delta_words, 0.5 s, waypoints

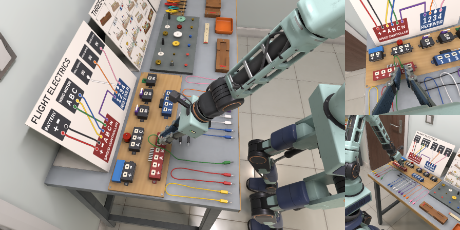R -26 686 393, -54 84 7, 13 0 99, 15. Base. Camera 764, -1 82 57, 100 1 0

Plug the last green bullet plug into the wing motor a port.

R right 35 up 25 near 11 tipaway 1 ccw 2 tipright 15 open 9 B500500500
